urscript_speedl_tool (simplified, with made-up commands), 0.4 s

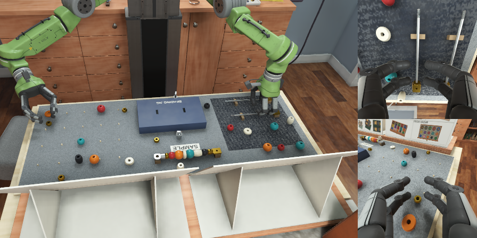R -411 699 681, 56 47 -68, -77 0 -63, 27, tips 18 -21 147, 18 22 146, -18 22 146, -18 -22 146. L 347 708 769, 0 100 0, -16 0 99, 24, tips 18 20 131, 18 -20 131, -18 -20 131, -18 20 131. Base. Camera 757, 4 71 70, 100 -6 0

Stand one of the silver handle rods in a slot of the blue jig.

right: speedl(in_tool([-0.013, 0.000, 0.008, 0.00, 0.00, 0.00]), a=5)
right: rq_move(211)
right: set_thumb([0.000, 0.013, 0.000])
right: set_index([0.000, -0.011, 0.000])
right: set_middle([0.000, -0.011, 0.000])
right: set_ring([0.000, 0.011, 0.000])
left: speedl(in_tool([0.003, -0.001, 0.019, 0.00, 0.00, 0.00]), a=5)
left: rq_move(219)
left: set_thumb([0.000, -0.012, 0.000])
left: set_index([0.000, 0.012, 0.000])
left: set_middle([0.000, 0.012, 0.000])
left: set_ring([0.000, -0.012, 0.000])
set_base([0.000, 0.000, 0.000])
